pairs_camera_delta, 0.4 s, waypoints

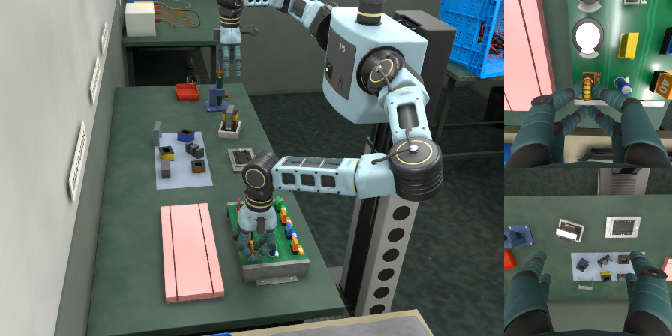R -74 -330 1581, -4 85 52, 19 52 -83, 112, tips 19 -66 131, 19 66 131, -19 66 131, -19 -66 131. L 3 193 1130, -8 85 53, 98 -3 19, 7, tips 18 10 130, 19 -12 130, -19 -5 130, -19 5 130. Base. Camera 826, 4 -85 -52

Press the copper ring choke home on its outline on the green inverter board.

R: position x=+0 y=+0 z=+0 rotation rx=+0.0 ry=+0.0 rz=+0.0 | L: position x=+0 y=+6 z=+3 rotation rx=+0.3 ry=+0.2 rz=-0.2 grip=-7 thumb thumb_x=+0 thumb_y=-18 thumb_z=-9 index index_x=+0 index_y=+28 index_z=-16 middle middle_x=+0 middle_y=+25 middle_z=-17 ring ring_x=+0 ring_y=-25 ring_z=-17 | base forward=+0 left=+0 turn_left=+0.0
